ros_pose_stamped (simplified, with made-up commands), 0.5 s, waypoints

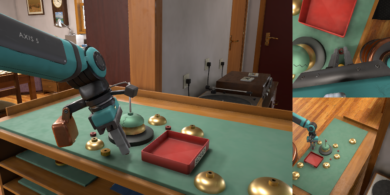R 617 -18 41, 18 -35 -92, -89 -46 0, 17. Camera 137 -337 341, 85 45 -28, 47 -89 -1
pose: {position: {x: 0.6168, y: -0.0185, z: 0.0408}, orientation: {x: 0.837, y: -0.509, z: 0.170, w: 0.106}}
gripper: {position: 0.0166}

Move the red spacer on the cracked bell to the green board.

pose: {position: {x: 0.6155, y: -0.0191, z: 0.0266}, orientation: {x: 0.840, y: -0.505, z: 0.169, w: 0.101}}
gripper: {position: 0.0002}
